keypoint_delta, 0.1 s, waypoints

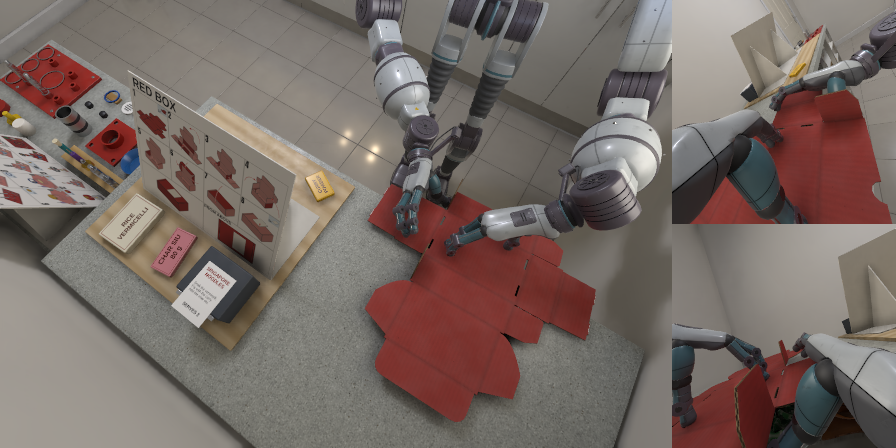R 237 778 316, 39 39 -83, -69 -47 -55, 119, tips 21 -44 130, 30 160 131, 6 160 132. L 325 751 247, -12 98 -14, 99 12 3, 119, tips 21 13 151, 30 -130 154, 6 -131 154. Base. Camera 1620, -2 93 37, 100 2 0

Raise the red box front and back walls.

R500482491515490514505522502t501500500m500500500 L502511502485499496507497498t501496502i500500500m501505501 B500499500
